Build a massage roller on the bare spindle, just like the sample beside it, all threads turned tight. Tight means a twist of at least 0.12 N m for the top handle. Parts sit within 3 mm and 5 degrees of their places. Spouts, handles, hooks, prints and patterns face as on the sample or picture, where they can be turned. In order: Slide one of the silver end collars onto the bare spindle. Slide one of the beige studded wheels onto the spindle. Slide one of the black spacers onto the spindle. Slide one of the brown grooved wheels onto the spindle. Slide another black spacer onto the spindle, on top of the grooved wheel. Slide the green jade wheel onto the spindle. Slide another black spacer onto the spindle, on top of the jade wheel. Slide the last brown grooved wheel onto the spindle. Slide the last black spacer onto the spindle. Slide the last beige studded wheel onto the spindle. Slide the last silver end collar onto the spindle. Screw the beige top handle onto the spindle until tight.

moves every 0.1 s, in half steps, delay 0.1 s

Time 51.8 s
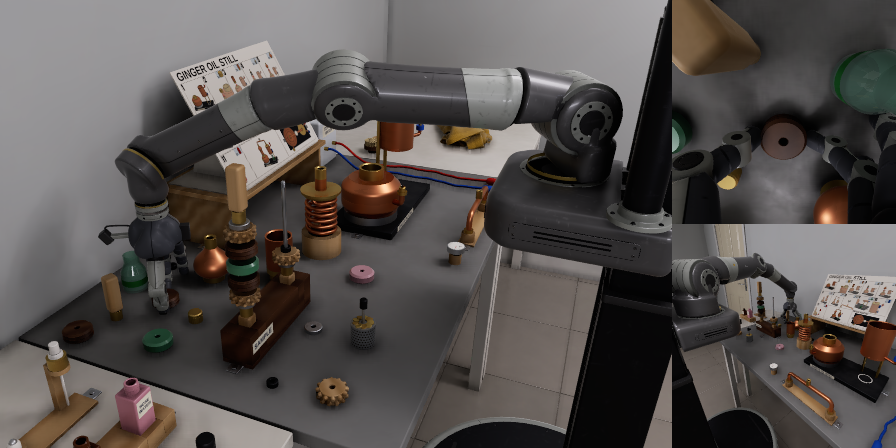C525 R411662513500600500485500599047t500463675i530599674m500533678r470599675e501555496

R501466508i500496502r500497501
R505444519500494500500
R513428530500488500500
R531418533500486500500
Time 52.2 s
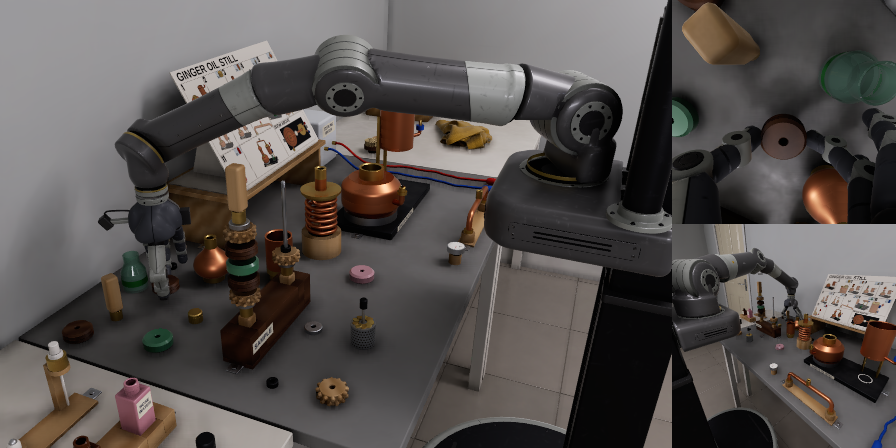C525 R412655515500600500483500599047t500463675i530595676m500533678r470595676e502549496

R550416528500484500500
R564416518500484500500
R571418511500486498500
R576422508500488498500
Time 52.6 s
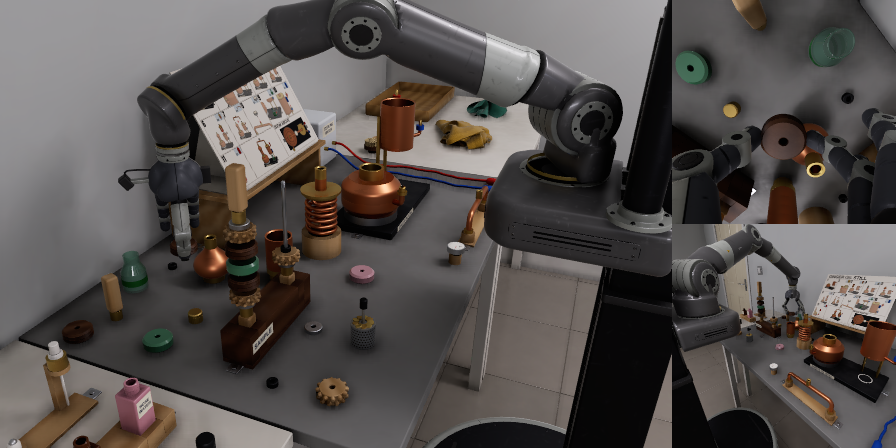C525 R424634522498600500470500595047t500463675i530595676m500533678r470595676e509527496

R578424504500490498500
R581424501501490496500
R581426501501488496500
R581428501500488498500
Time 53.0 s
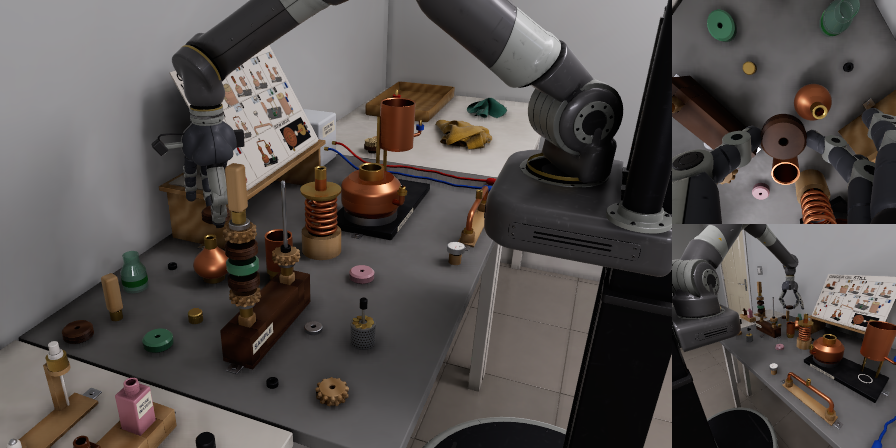C525 R441617523498600500462499593047t500463675i530595676m500533678r470595676e523505494

R583430501500488498500
R585430499501488496500
R587434498501488496500
R590440494500486498500
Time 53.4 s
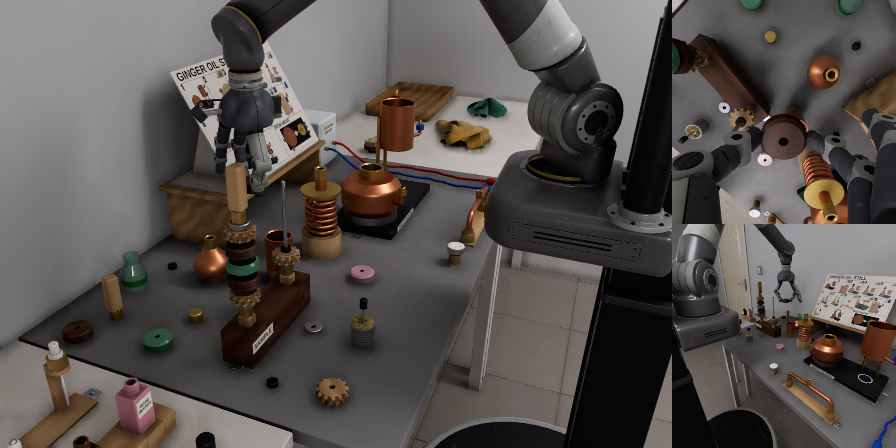C525 R460602523498600500453499589047t500463675i530595676m500533678r470595676e540488494

R589446490500484498500
R580458480501482496500
R566472468501484496500
R542486466501488496500
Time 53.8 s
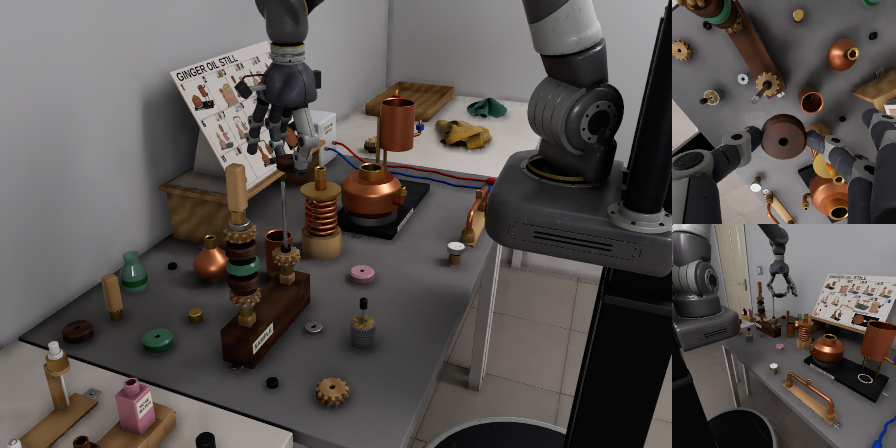C525 R478591520498600500443499582047t500463675i530595676m500533678r470595676e561476497

R522494473
R506498485498498498500
hold
hold
